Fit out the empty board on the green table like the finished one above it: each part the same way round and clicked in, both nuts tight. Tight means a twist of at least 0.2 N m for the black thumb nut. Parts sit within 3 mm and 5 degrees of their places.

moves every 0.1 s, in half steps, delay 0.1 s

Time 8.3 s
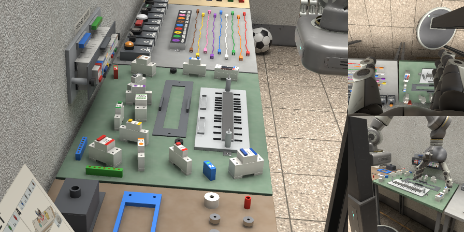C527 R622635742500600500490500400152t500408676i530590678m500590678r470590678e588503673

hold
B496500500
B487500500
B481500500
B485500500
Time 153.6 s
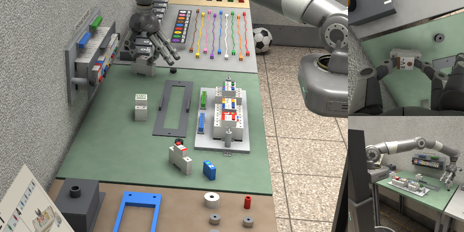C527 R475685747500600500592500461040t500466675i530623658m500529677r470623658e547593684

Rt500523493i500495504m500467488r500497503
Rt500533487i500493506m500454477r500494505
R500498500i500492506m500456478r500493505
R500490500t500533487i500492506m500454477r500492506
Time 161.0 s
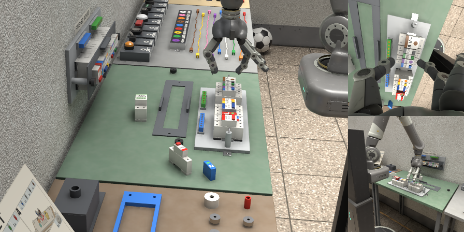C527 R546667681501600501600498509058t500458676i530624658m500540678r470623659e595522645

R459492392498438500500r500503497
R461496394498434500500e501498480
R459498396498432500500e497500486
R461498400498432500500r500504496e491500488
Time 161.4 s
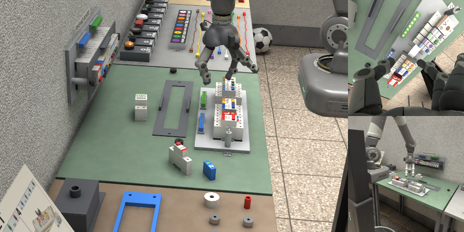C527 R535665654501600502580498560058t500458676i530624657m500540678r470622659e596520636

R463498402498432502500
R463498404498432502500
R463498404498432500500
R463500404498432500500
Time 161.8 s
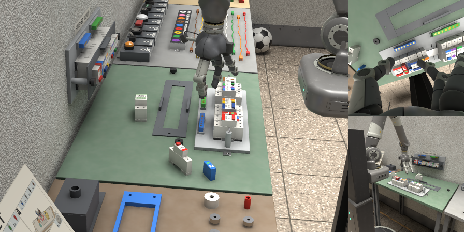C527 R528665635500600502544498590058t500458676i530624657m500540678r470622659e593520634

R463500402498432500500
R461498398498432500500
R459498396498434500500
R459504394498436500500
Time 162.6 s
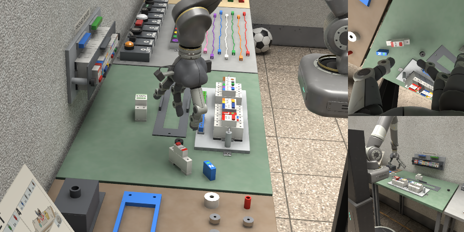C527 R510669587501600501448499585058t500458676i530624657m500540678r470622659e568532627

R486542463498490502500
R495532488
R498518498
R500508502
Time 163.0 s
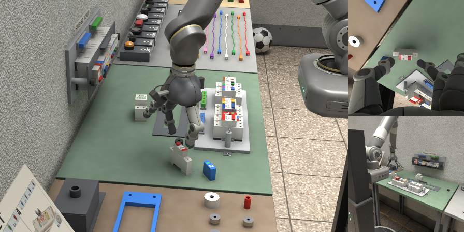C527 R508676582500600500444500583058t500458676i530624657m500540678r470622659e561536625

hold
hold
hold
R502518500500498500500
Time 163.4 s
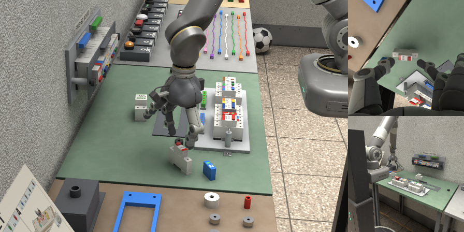C527 R508676582500600500444500583058t500458676i530624657m500540678r470622659e561536625

R502534500
R500536500
R500530500t500504500m500496500r500503498
R502518500t500505500
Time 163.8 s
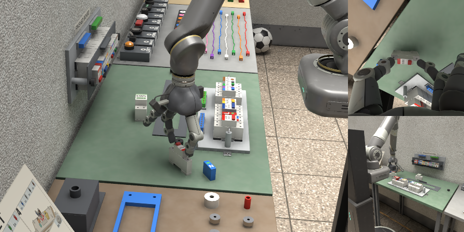C527 R508684582500600500443500583057t500459676i530624657m500539678r470623659e557540623

R500508500m500496500
R500502500t500508499i500498502m500488498r500499501
Rt500501500i500500499m500498500r500501499
Rt500511498i500498502m500485497r500497503
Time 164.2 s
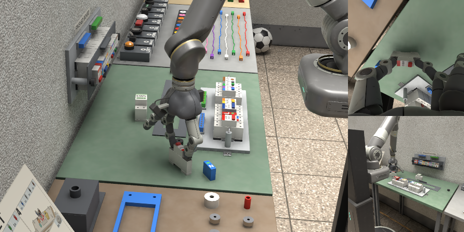C527 R508685582500600500444500583043t500464675i530624658m500531677r470624658e556540623

Rt500504499i500501499m500494499r500500499
Rt500516496i500499500m500476493r500496504
Rt500528490i500496503m500461483r500494505
Rt500532487i500493506m500456478r500493506
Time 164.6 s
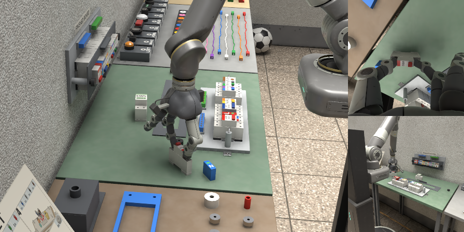C527 R508685582500600500444500583038t500466675i530619662m500528677r470620661e556540623

R500498500t500533487i500494504m500455478r500492506
R500490500i500495503m500454477r500492506
R500480500i500496503r500493505
R500472500i500492505r500494504
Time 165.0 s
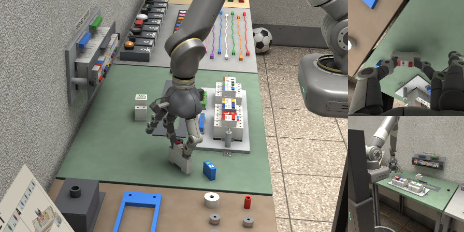C527 R508683582500600500443500582037t500468675i530610668m500528677r470611668e557540623

R500468500
R500474500i500497502
R500484502i500497501r500498501
hold
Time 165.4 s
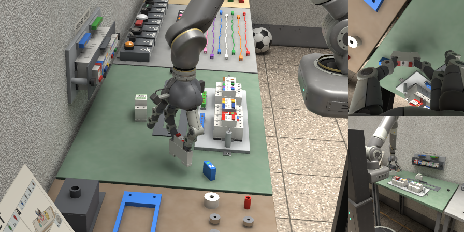C527 R508678582500600500444500583037t500468675i530605672m500528677r470607671e561537624

R500498500r500497501
Ri500496502r500497502
Ri500494503r500496502
R502498502500502500500
R507494516500510500500e509492512
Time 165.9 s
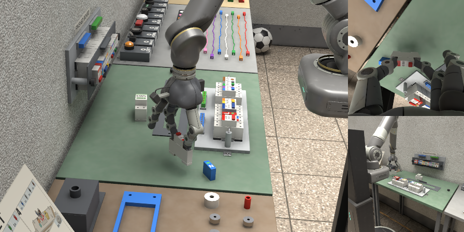C527 R508677582500600500444500583037t500468675i530599675m500528677r470603673e561536624

R516486535500520500500i500498501r500498501
R531474564500536500500
R544468582500552500500
R546466588500564500500
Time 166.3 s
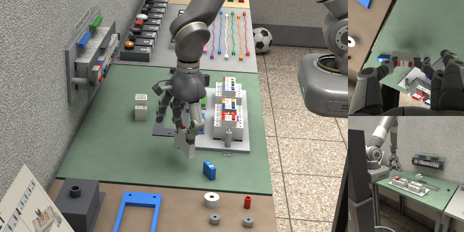C527 R512674590500600500458500591037t500468675i530595676m500528677r470599675e567532627

R544466588500568500500
R542468584502570500500
R540470582502570498500
R538470578500570498500
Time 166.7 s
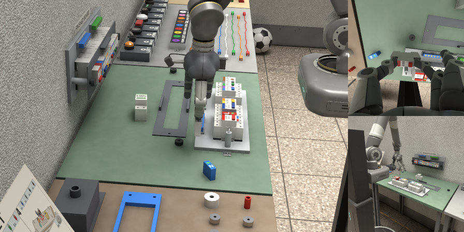C527 R523666611499600501515499599037t500468675i530595676m500528677r470599675e588522629

R536472576500570498500
R538474574502570498500
R538474574502570498500
R536476576500570498500
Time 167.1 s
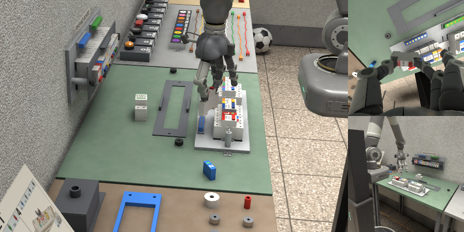C527 R531660628500600501565499576037t500468675i530595676m500528677r470599675e600518628

R538480578500570500500
R540484580502570500500
R542490584502568498500
R542506592502566498500
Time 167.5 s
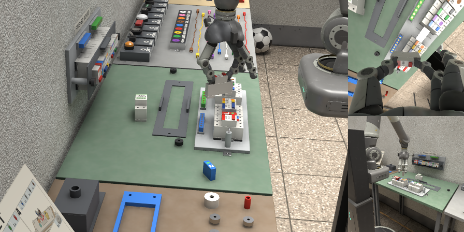C527 R539656644500600500593500537037t500468675i530595676m500528677r470599675e607517628

R542526592502560498500
R532558574500540498500
R520584549500518498500
R509582528502506500500e435522557
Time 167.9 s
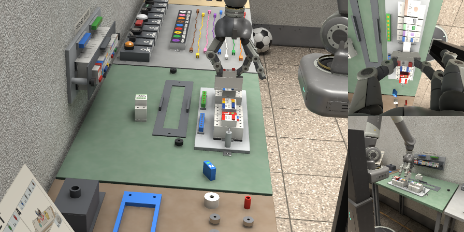C527 R548662663501600499600499494037t500468675i530595676m500528677r470599675e603518633

R501564512e452520544
R502540504
R500522500
R498510500
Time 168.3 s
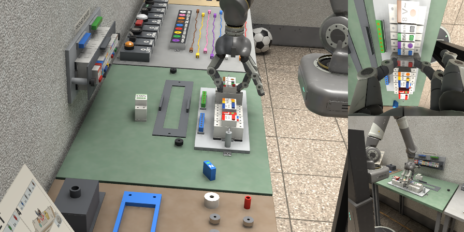C527 R549677667501600500600499491037t500468675i530595677m500528677r470599675e592522643

hold
hold
R500498498
hold
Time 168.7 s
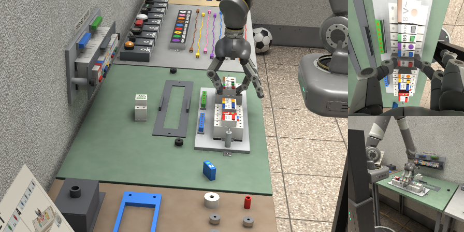C527 R549678667501600500600499491037t500468675i530595677m500528677r470599675e591523644

hold
R500504504
R502508506
R500510504
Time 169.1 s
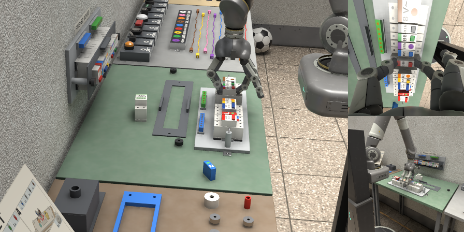C527 R549679667501600500600499491037t500468675i530595677m500528677r470599675e590523644

R500512500
R500516498
R500520500
R500528500
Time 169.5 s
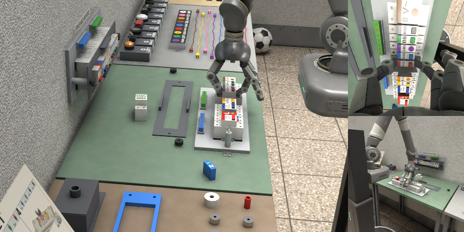C527 R549681668501600500600499491037t500468675i530595677m500528677r470599675e588524646

R500532500
R502528500500500498500
hold
hold
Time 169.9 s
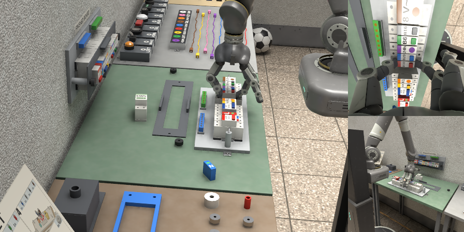C527 R549683668501600501600499491036t500469674i530595677m500529676r470599675e586525646

hold
R500510500
R500496500
R500494500
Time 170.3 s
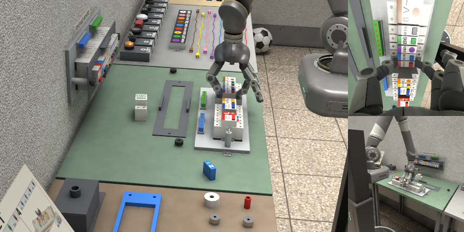C527 R548682668501600500600499491037t500469674i530595677m500529676r470599675e586525646

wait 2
Rt500524492m500464485r500499500
Rt500508498m500487497
Rt500499500m500501500r500501500
Rt500498500m500502500r500501500
Rt500497500m500502500
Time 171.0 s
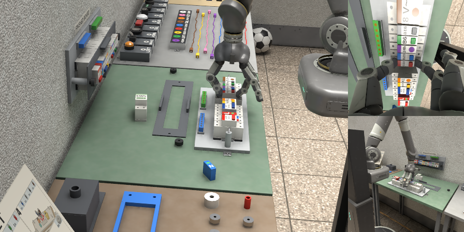C527 R549682668502600500600498491039t500467675i530595677m500530677r470598675e587525646

R500500500t500497500m500502500
hold
hold
Rt500498500i500511494m500502500r500509494
Ri500517491m500503500r500514491
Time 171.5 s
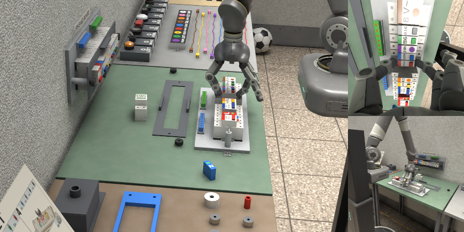C527 R548682668502600500600499491046t500464675i530595676m500533677r470599675e587525646

R500498500t500498501i500519489r500516490
R500482500t500498501i500515490r500515489
R496462500500498500500t500495501m500504501r500511491
R474446497500490500500i500506495r500508493
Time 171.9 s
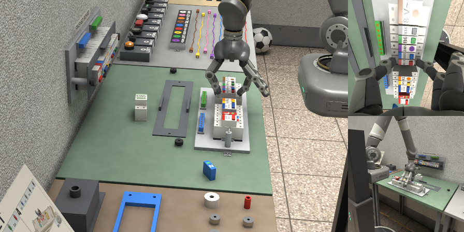C527 R548679668502600500600498492051t500462676i530617664m500536677r470618663e588524645

R444438493502478500500i500505495
R418450490502458498500i500505496
R405470487504440500500i500505496m500501500e476510509
R402486489504432502500i500503497
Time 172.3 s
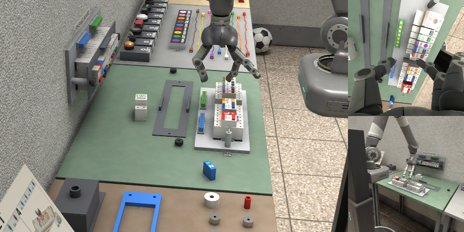C527 R532667666501600503597498523058t500458676i530621660m500539678r470624657e591522641

R410492492504430502500i500504496
R416496490504430504500
R418498490504432504500i500502498
R420500492502432506500
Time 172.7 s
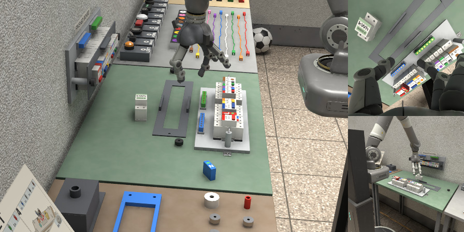C527 R514665664498600505576498565058t500458676i530624657m500540678r470624657e584525643

R418502492502430506500
R416506492502430506500e464530538
R410510490502432506500
R404524491500438506500
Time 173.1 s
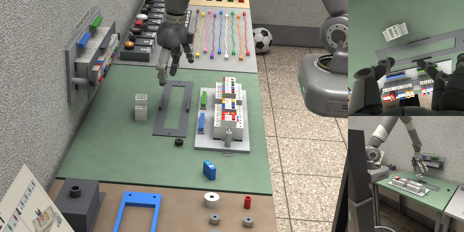C527 R496666662492600504531499595058t500458676i530624657m500540678r470624657e576531650

R406536491500448506500
R432544495500468504500
R464542496500486504500
R486530497500496504500
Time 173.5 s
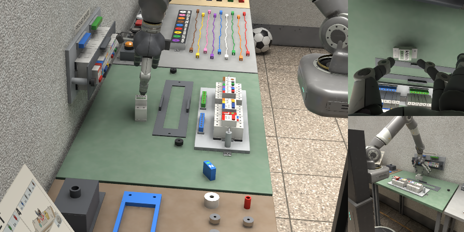C527 R478674660489599500498500600058t500458676i530624657m500540678r470624657e563542657

R498518500
hold
hold
R500500500
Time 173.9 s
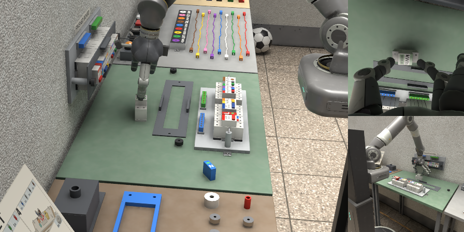C527 R477678660488599500497500600058t500458676i530624657m500540678r470624657e561545658

hold
R500502500
R500514500
R500526500
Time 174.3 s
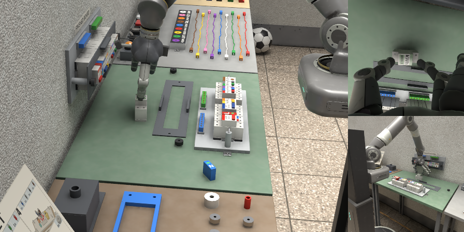C527 R477678660487599500498500600058t500458676i530624657m500540678r470624657e561545658

R500530500
R500526500t500504500m500495500
R502514500t500504499i500499501m500493498
R500506500t500515497i500495504m500478494r500495504
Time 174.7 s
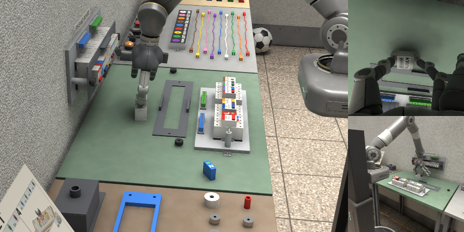C527 R477684660488599500498500600055t500460676i530624657m500538678r470624657e558548659

Rt500504499i500500501m500495499r500501500
Rt500514497i500496503m500481495r500496503
Rt500503500i500502498m500497501r500502498
Rt500516496i500497503m500478493r500496503
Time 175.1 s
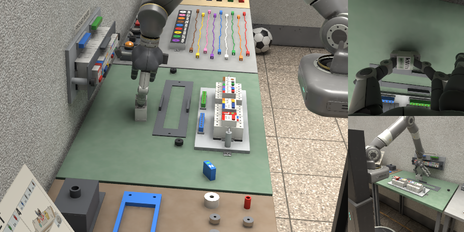C527 R477685660487599500498500600039t500466675i530621660m500528676r470621660e558548659

Rt500527491i500494504m500462483r500494505
Rt500532488i500492506m500456478r500492506
Rt500533488i500492506m500455478r500492506
R500492500i500492505r500492505e506498508
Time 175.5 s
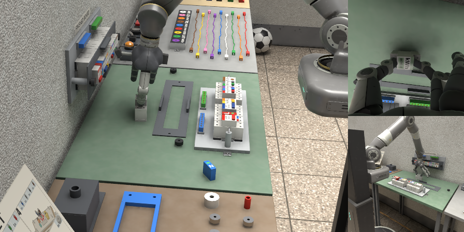C527 R477685660487599500498500600037t500467675i530615664m500527676r470615664e558548659

R500482500i500492505r500492505
R500470500t500531488i500492505m500454477r500492505
R502466498i500492505r500492505
R500472500i500492504r500492504
